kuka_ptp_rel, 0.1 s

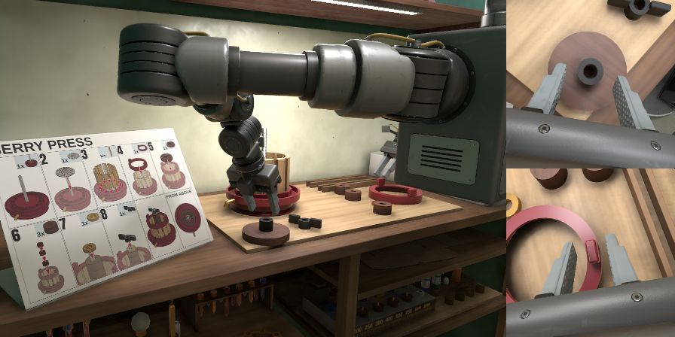R joints 103 66 -125 100 -36 25 -123, 515 -363 880, 17 59 -79, 96 -29 -1, 34. L joints 98 63 -111 132 -48 -5 -95, 418 254 890, 17 -45 -88, -94 -35 0, 54. Torso joints 692. Base. Camera -278 831 1169, 77 -60 -20, -61 -79 2

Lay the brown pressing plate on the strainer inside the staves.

R: PTP_REL {A1 -0.99, A2 -0.07, A3 -0.06, A4 -0.12, A5 0.86, A6 -0.67, A7 -0.34}
